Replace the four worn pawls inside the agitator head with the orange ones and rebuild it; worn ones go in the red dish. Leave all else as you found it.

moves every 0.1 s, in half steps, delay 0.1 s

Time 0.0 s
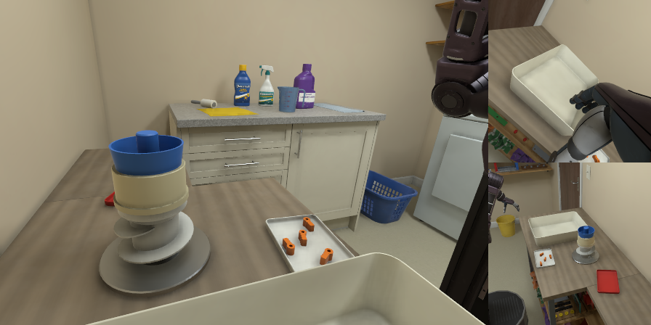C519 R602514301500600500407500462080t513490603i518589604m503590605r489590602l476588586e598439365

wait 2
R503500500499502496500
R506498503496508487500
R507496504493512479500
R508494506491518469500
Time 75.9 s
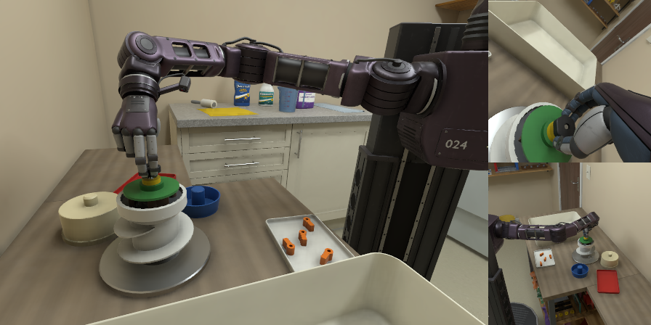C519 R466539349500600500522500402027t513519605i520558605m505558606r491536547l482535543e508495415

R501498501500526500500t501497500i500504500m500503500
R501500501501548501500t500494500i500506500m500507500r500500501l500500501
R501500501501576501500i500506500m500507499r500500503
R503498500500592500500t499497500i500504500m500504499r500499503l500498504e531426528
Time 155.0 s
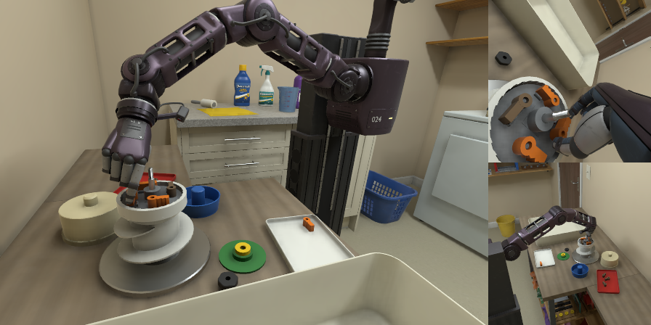C519 R459548344477597495527501404018t513518605i513559605m506538553r492535548l482534543e509475403

hold
hold
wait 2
Rt501509499i500492499r500501499
R503498500t500503500i500497500r500501500
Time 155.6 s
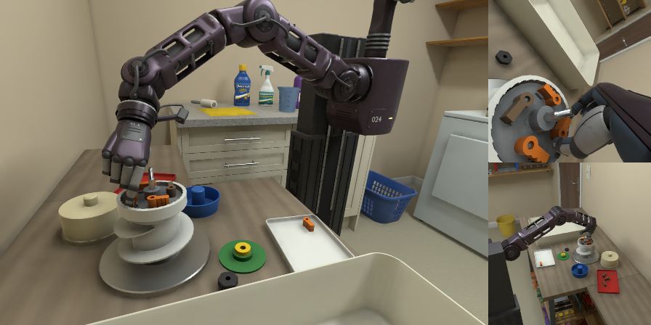C519 R459549344477597495527501404018t513518605i513559605m506538553r492535548l482534543e509475403

Rt500499500i500501500r500499500
Rt500497500i501503500r500499500
Rt500495500i501505500
Rt500495500i500506500m500499504r500500503l500499502
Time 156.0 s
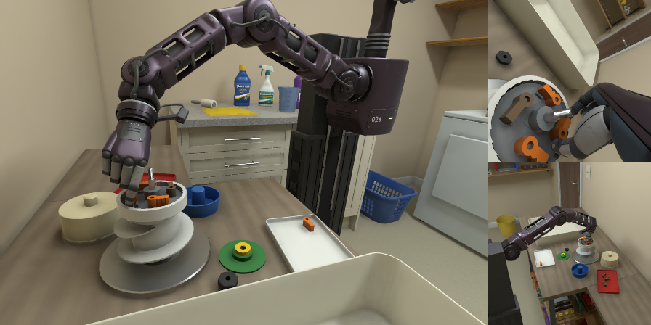C519 R459548344477597495527501404022t513515605i513562605m506538553r492534548l482534543e509475403

Rt500497500m500500505l500499504
Ri499505500m499500506r500501504
Rm499500505r500500504
Ri499504500m500499504r500499504l500500501
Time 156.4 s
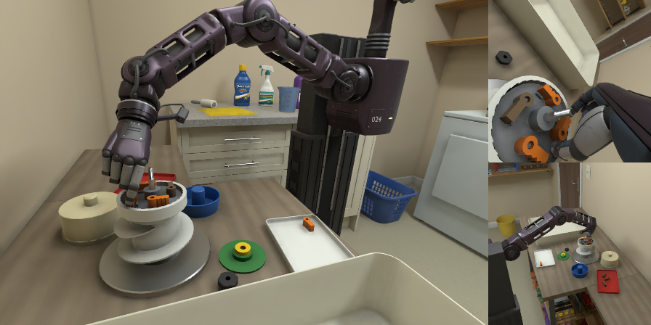C519 R459548344477597495527501404026t513512605i513565605m505537559r492535552l482533547e509475403

R503496500m500499503l500500501
R504476501i500504500r500500502l500500501
R507452504500498500500m500500501l501500502
R517432511499498501500i500499500m500500501
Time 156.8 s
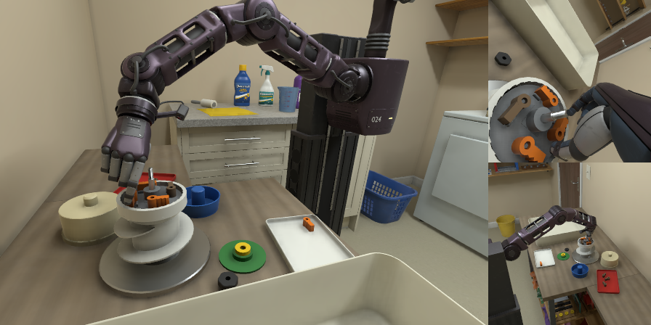C519 R459544345477597495528501404028t513512605i513568605m505536562r492534555l482533548e510472403

R528428517500498503500i500498500
R533442521499498504500
R533464521
R533496521499496501500e513472518
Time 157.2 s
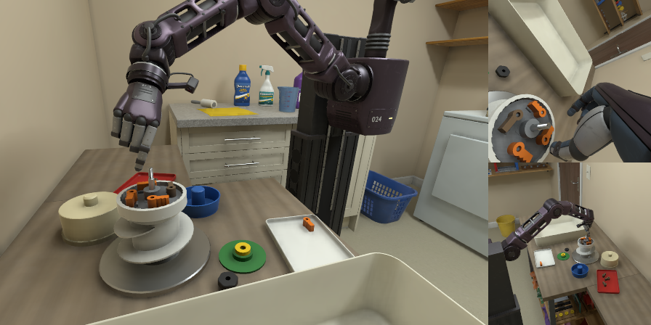C519 R466532349475596493529501404027t513512605i512567605m505536562r492534555l482533549e515460408

R535520524499496504500e506480523
R541536527499496504500e496488530
R541538527499498504500e490492533
R528526517499498501500
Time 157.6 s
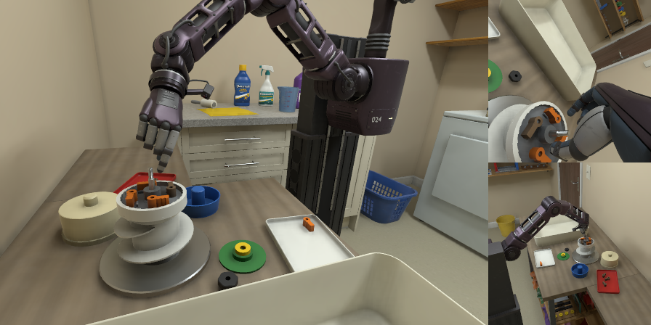C519 R472538353472596491531500405027t513512605i512567605m505536562r492534555l482533549e515457414

hold
hold
hold
hold
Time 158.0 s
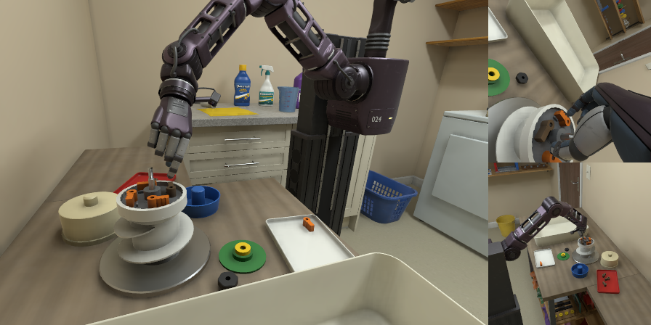C519 R473540354472596491532500405027t513512605i512567605m505536562r492534555l482533549e514457415

R503520503
R503542503500498500500
R501548501
R501532499
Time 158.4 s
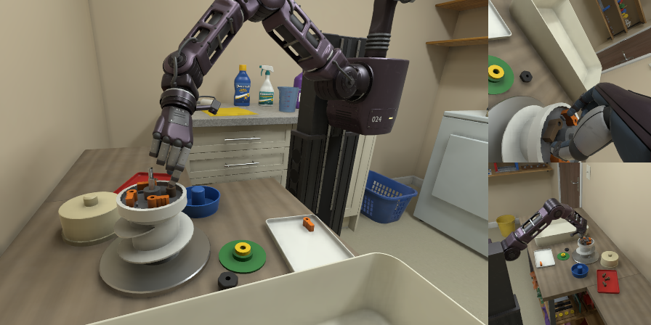C519 R473547354473596491533500406027t513512605i512567605m505536562r492534555l482533549e511460415

R503516500
hold
hold
hold
Rt500505500i500495500
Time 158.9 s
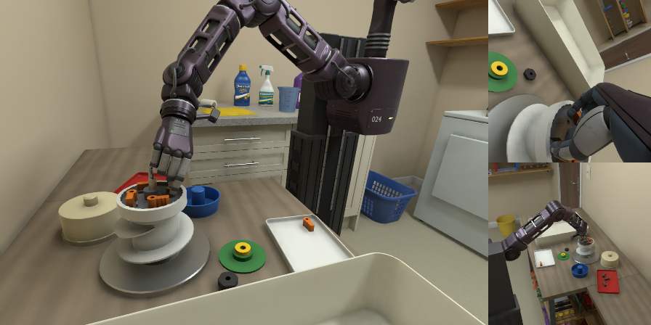C519 R473548354473596491533500405026t513512605i512567605m505536562r492534555l482533549e510462416

hold
Ri500495500
Rt500505500i500495500
Rt500505500i500495500
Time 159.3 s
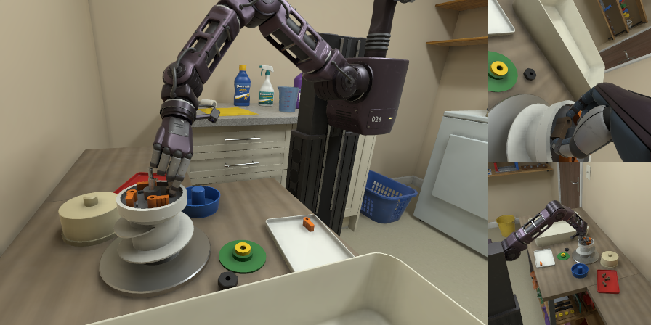C519 R473548354473596491533500405018t513517605i513561605m505536562r492534555l482533549e510462416

Rt500502500i500497500
Rt500504499i500496499
Rt500509498i501491498m500500498r500500498l500500499
R503498500t501511497i502489497m500500497l500500498
R503484500t501512498i502489498r500500497
R503466500m500500497l500500498
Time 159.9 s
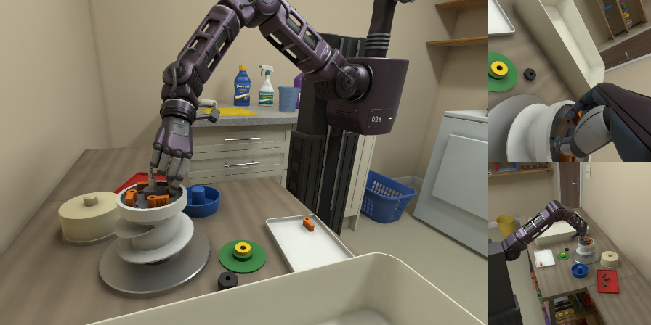C519 R473548354473596491533500405017t513519604i513560605m505536560r492534554l482533548e511461416

R503442500m500500497r500500498l500500498
R503426500r500500498
R501414501
R499418504m500500497r500500498l500501498
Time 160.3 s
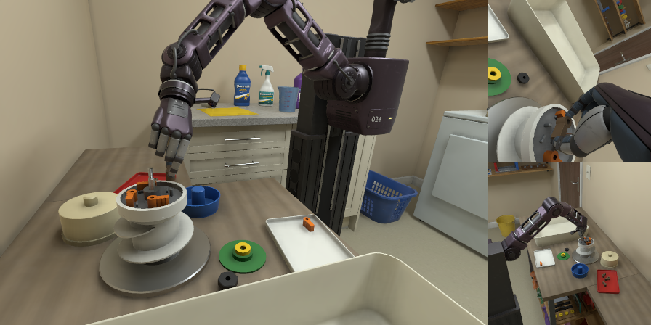C519 R473536354472596491533500405016t513519605i513560605m505536557r492534551l482533546e517453415

R484450521500506500500
R469490540500514500500r500500498
R453524558500520500500m500501498r500500498l500501498
R445544569500522500500
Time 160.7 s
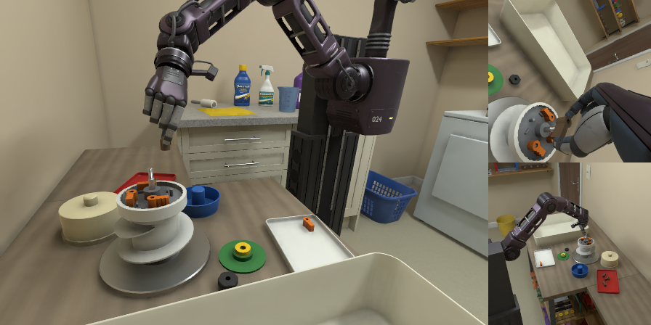C519 R469528360472596492527500404016t513519605i513560605m505536554r492534549l482534544e518451419

R441554576500524500500
R441558579501526501500t502511497r499501499
R441556576501524501500
R442554575501524501500
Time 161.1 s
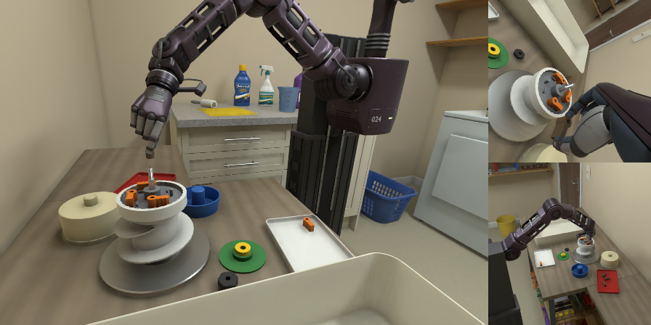C519 R456539375471596497510500400017t513519605i513560605m505537553r492534548l482535543e510458426

R442554575501524501500
R441556576501526501500e467548521
R441556576500526500500t500510498i500488497r500501499e467552518
R441554574501524501500
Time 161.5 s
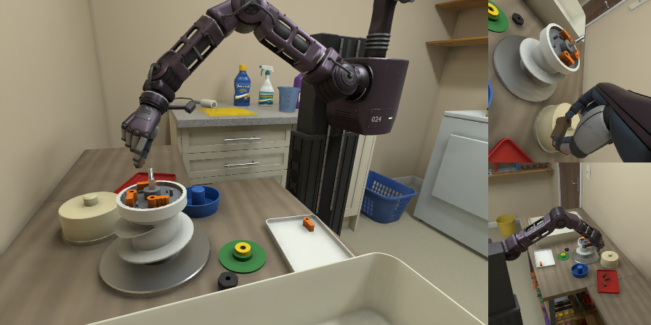C519 R443551391471596502493500400017t514519604i513560605m505537553r491535548l482535543e503467432

R441554574501524501500
R444556571500524503500
R451562564500522503500
R460566551501518501500
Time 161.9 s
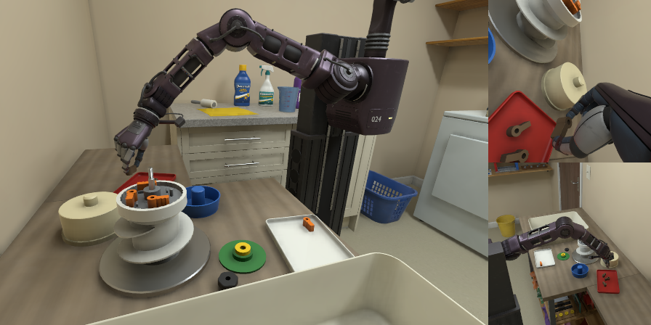C519 R430565408472596507474500403017t513519604i512560605m505537553r491536547l482535543e497480436

R477564528
R494556508
R503540500
R504526499
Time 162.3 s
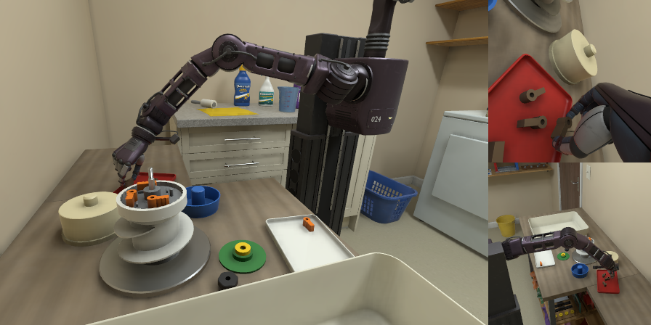C519 R426576412472596509470500404017t513519604i512560605m505537553r491536547l482535543e494491437

hold
hold
R503498500
hold
hold
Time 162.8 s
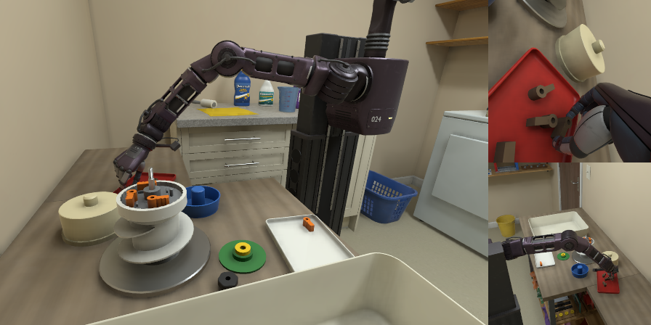C519 R426578412472596509470500405017t513519605i512560605m505537553r491536547l482535543e494492437

Rt500506499i501494499
Rt499500500i500499500
R504496499t500498500i500502500
Rt500496500i500504500
Rt500494500i500506500m500499502r500500501l500500501
Rt500495500m500500505r500499505l501498503
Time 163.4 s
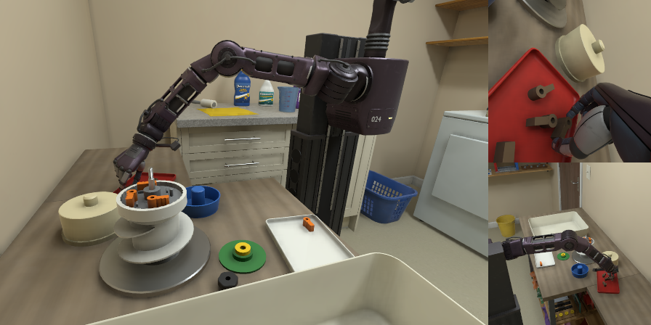C519 R426578412472596509470500405021t513516605i512563605m505537553r491536547l482535543e494492437

Rt500497500i501503500m500499506r500499504l500499503
Rm500499506l501498504
R504484499i501500500m500500505r500498503l500499504
R507460499
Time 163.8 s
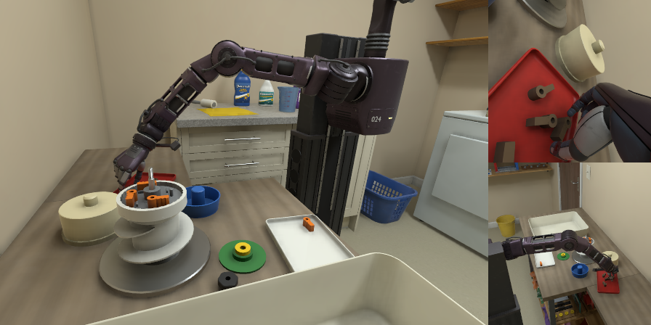C519 R426578412472596509470500405026t513512605i513567605m505536560r491534551l482533547e494491437

R518444496499498499500r500499503l500500502
R538442490497496494500l500500501
R564452482497492489500
R589468470497486483500r500501501l501500501
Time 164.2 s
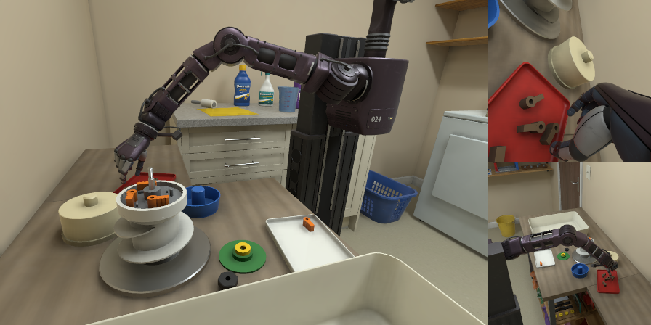C519 R431567410474596508472500404027t513512605i513567605m505537562r492533554l482533549e497479438

R606480465497482480500
R613486463497482480500
R615486465496484479500
R616486463496484479500
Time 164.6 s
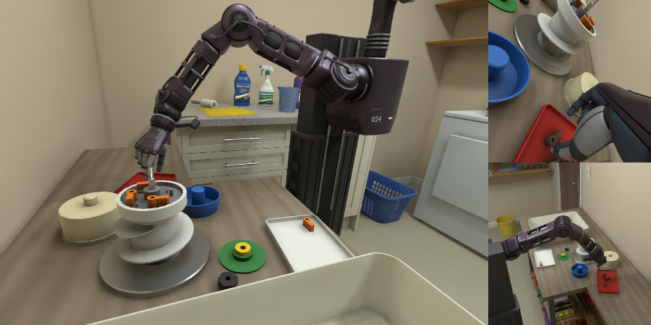C519 R452563403486599504483501401027t513512605i513567605m505537562r492534555l482533550e502468439

R615490465496482479500t500501500
R616494463496482479500
R613500463499482479500
R613506463500482477500
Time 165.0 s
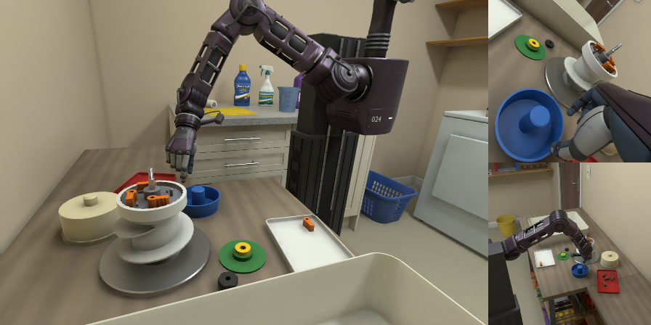C519 R476562396500600500495500400026t513512605i513567605m505537562r492534555l482533550e506462439

R615510462501482479500
R613512463501484479500
R613514463501484479500
R610516463503484480500
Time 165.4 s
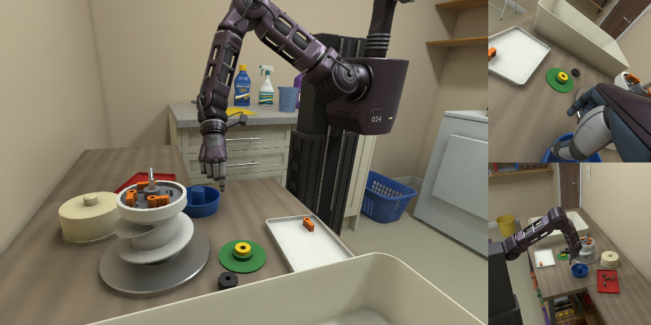C519 R502564388516599503509501400026t513513605i513567605m505537562r492534555l482533550e506462435

R615516462503482480500
R612514462503484480500
R612514462503484480500
R613516463504484479500
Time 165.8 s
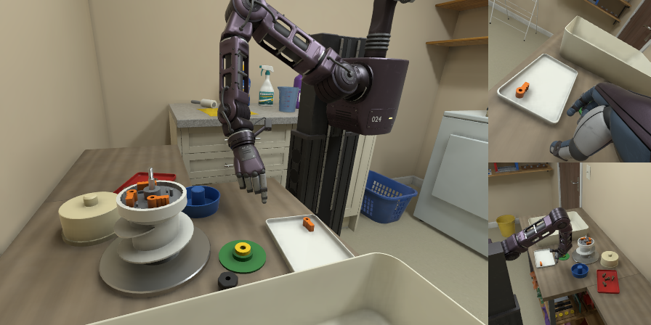C519 R522567381527596507519502402026t513513605i513567605m505537562r492534555l482533550e503467429

R602514466503484480500
R585512472501488484500
R558508482500492489500
R530502493
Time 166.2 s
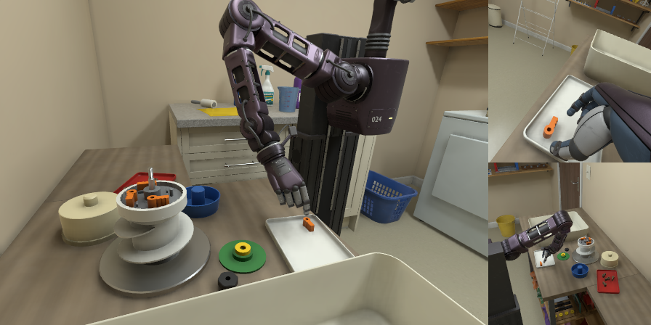C519 R541570375537592512529501404026t513513605i513567605m505537562r492534555l482533550e501474422

hold
hold
hold
hold
